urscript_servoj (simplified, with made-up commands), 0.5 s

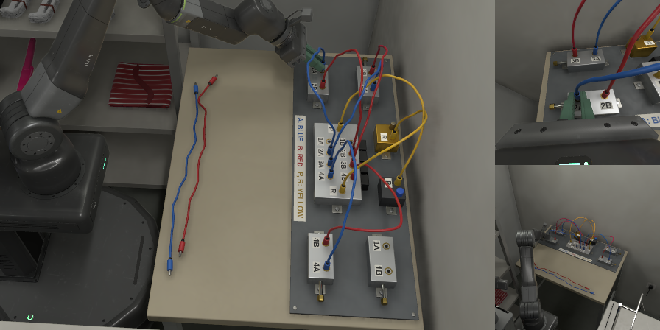R joints -31 46 84 -70 24 91, 712 268 864, 72 -1 -70, -1 -100 0, 11. Torso joints 329. Base. Camera 584 -811 1948, -3 57 -82, 100 5 0
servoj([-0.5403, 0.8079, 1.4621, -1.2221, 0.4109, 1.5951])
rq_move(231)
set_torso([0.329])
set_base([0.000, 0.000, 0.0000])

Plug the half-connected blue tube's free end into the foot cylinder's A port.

servoj([-0.5410, 0.8304, 1.4566, -1.1923, 0.4071, 1.5736])
rq_move(255)
set_base([0.000, 0.000, -0.0001])
